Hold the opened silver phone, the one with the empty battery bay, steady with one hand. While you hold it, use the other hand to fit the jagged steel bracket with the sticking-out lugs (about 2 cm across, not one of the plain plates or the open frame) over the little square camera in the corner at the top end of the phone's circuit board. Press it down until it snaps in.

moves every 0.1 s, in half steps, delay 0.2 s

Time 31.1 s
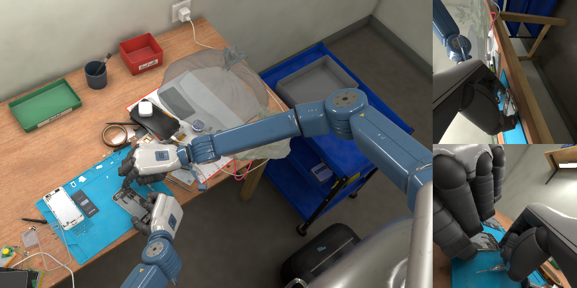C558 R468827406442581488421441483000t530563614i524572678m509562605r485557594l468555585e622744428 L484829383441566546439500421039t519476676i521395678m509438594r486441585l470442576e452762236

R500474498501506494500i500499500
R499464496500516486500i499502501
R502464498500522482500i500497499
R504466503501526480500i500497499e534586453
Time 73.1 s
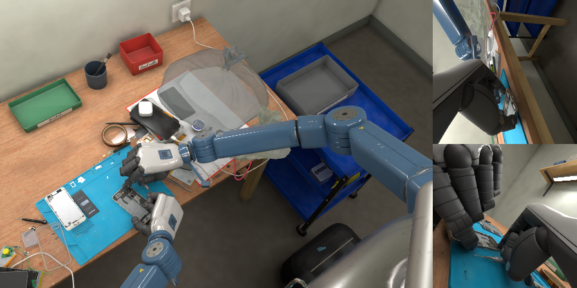C558 R467827406434572479431431478000t530563614i524568677m509562606r486557594l469555585e624755422 L484828383441566546439500421038t520476676i521395678m509438594r486441584l470442576e452762236

Ri500498499
Ri500499500
Ri500501500
R502502500500496500500i499503501
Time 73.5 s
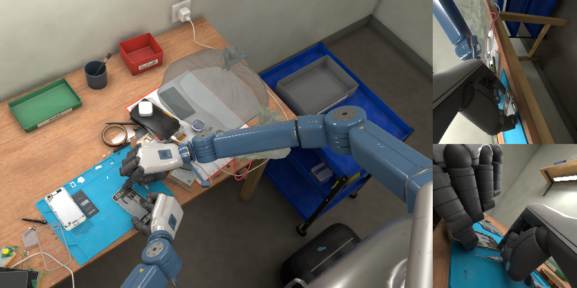C558 R467827406434572479431431478000t530563614i525567676m509562606r486557594l469555585e624755422 L484828383441566546439500421038t520476676i521395678m509438594r486441584l470442576e452762236

R500502500500494500500
R500502500500492500500
R500500500500490500500
R500502500500490500500t500499501
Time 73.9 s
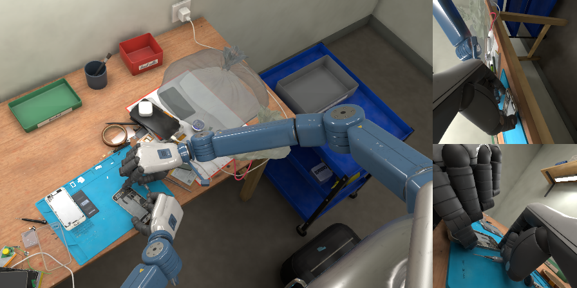C558 R467827406435572477432431476000t530563614i524568677m509562606r486557594l469555585e623754423 L484828383441566546439500421038t520476676i521395678m509438594r486441584l470442576e452762236

R500502498500490500500
R500500498500490500500
R500502500i500499500
Rt499498501
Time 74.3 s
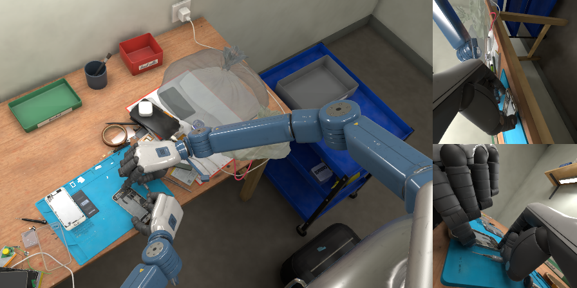C558 R467827406437572473434431471000t530563614i524569677m509562606r486557594l469555585e619751423 L484828383441566546439500421038t520476676i521395678m509438594r486441584l470442576e452762236

hold
hold
Ri500498500
R502500500
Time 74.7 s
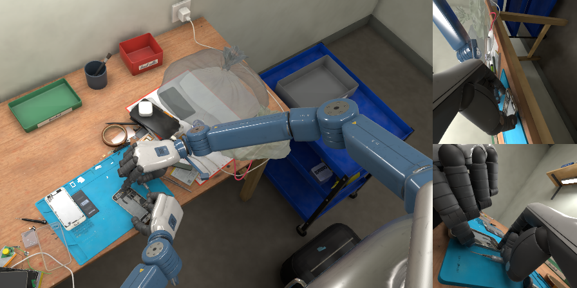C558 R467827406437573472434431470000t530563614i524569677m509562606r486557594l469555585e617750424 L484828383441566546439500421038t520476676i521395678m509438594r486441584l470442576e452762236

R502496502
R502492502
R502486502
R502480500500502498500t500501500i500501500
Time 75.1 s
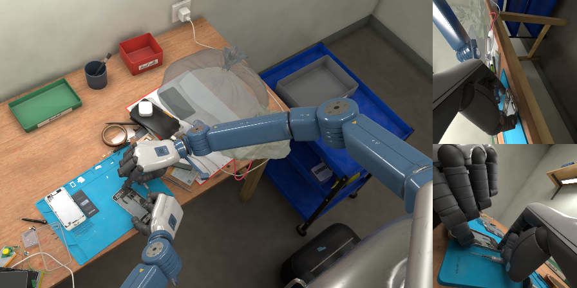C558 R467827406437573472434431470000t529562614i525567676m509562606r486557594l469555585e617750424 L484828383441566546439500421038t520476676i521395678m509438594r486441584l470442576e452762236

R502474498501512490500
R502472498502522484500
R502474498503526479500
R504474499503528479500i499502501
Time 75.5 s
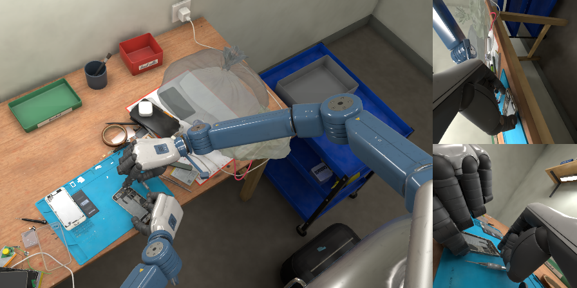C558 R467823406439576475429435474000t529562614i525565676m509562606r486557594l469555585e619747426 L484828383441566546439500421038t520476676i521395678m509438594r486441584l470442576e452762236

R504474499503526479500
R506480503503526479500i500503501
R503480506503526479500i500502501
R505484505503526479500
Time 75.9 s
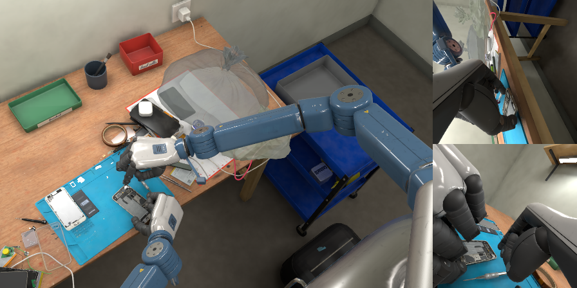C558 R468819407448585488416447488000t529562614i525566676m509562606r486557594l469555585e624742430 L484828383441566546439500421038t520476676i521395678m509438594r486441584l470442576e452762236

R507484507503526479500
R509484509503526479500
R510486511503526479500
R510490511503524479500
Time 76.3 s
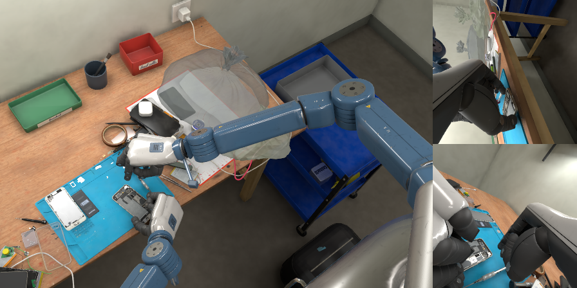C558 R469817409460592498408460505000t529562614i525567676m509562606r486557594l469555585e624738432 L484828383441566546439500421038t520476676i521395678m509438594r486441584l470442576e452762236

R508492511504522481500e468472504
R507494509502516486500
hold
R502496502502502498500
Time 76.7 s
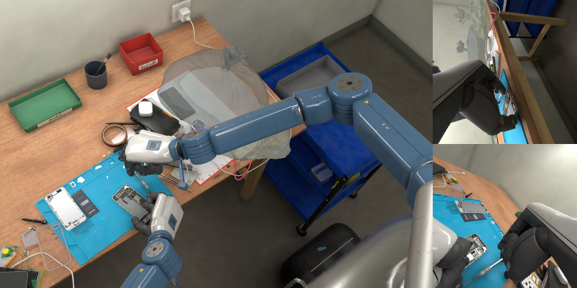C558 R472815412473596505406472520000t529562614i525567676m509562606r486557594l469555585e620733433 L484828383441566546439500421038t519476676i521395678m509438594r486441584l470442576e452762236

R502498500
hold
hold
hold
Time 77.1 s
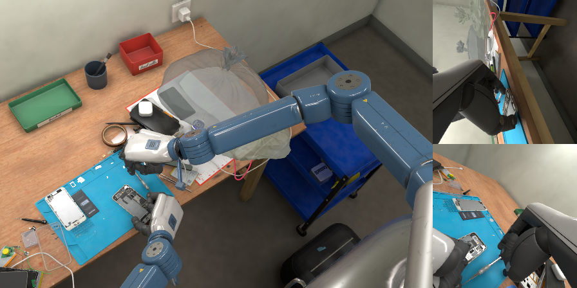C558 R472815412475597506406474522000t529562614i525567676m509562606r486557594l469555585e618732433 L484828383441566546439500421038t520476676i521395678m509438594r486441584l470442576e452762236

hold
hold
hold
hold
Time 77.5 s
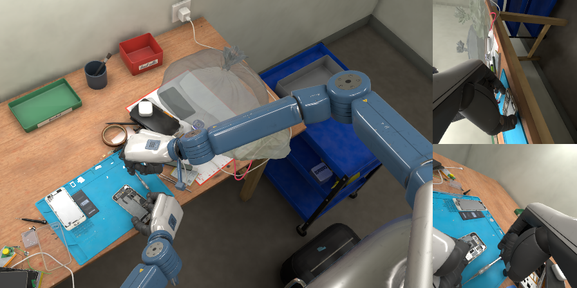C558 R472815412475597506406474522000t529562614i525567676m509562606r486557594l469555585e618732433 L484828383441566546439500421038t520476676i521395678m509438594r486441584l470442576e452762236

hold
hold
hold
hold
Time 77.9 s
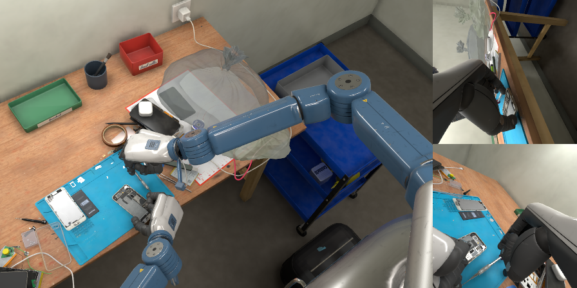C558 R472815412475597506406474522000t529562614i525567676m509562606r486557594l469555585e618732433 L484828383441566546439500421038t520476676i521395678m509438594r486441584l470442576e452762236

hold
hold
hold
hold
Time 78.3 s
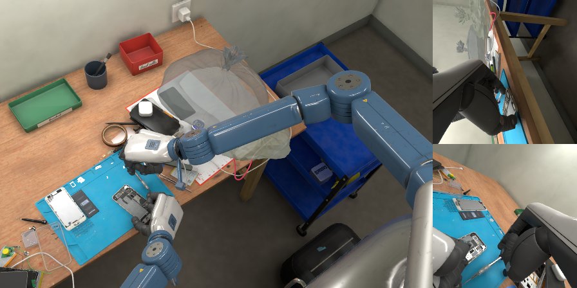C558 R472815412475597506406474522000t529562614i525567676m509562606r486557594l469555585e618732433 L484828383441566546439500421038t520476676i521395678m509438594r486441584l470442576e452762236

hold
hold
hold
hold
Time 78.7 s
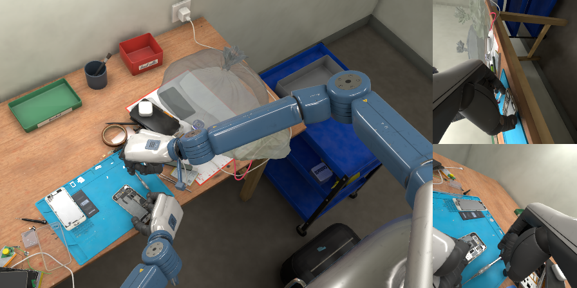C558 R472815412475597506406474522000t529562614i525567676m509562606r486557594l469555585e618732433 L484828383441566546439500421038t520476676i521395678m509438594r486441584l470442576e452762236

hold
hold
hold
hold
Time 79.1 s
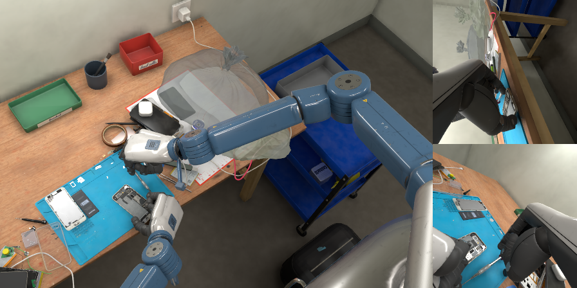C558 R472815412475597506406474522000t529562614i525567676m509562606r486557594l469555585e618732433 L484828383441566546439500421038t520476676i521395678m509438594r486441584l470442576e452762236

hold
hold
R497500494492508497500
R492502489485518494500
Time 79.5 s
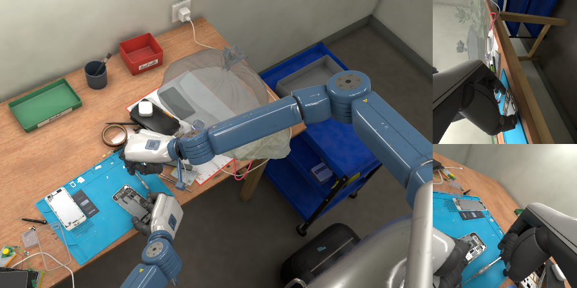C558 R472815412475597506406474522000t529562614i525567676m509562606r486557594l469555585e618732433 L484828383441566546439500421038t520476676i521395678m509438594r486441584l470442576e452762236

R488504485481522492500
R488504483479524493500
R488506485479526493500
R488508485479526493500e468510484
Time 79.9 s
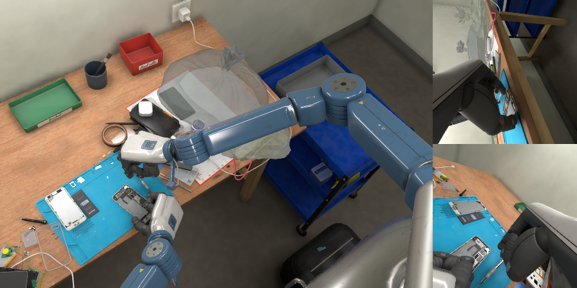C558 R470816410479598498409481536000t529562614i525567676m509562606r486557594l469555585e615733432 L484828383441566546439500421038t520476676i521395678m509438594r486441584l470442576e452762236

R490514487479524491500
R490516487479522493500
R492524487483520494500
R495528493489514495500
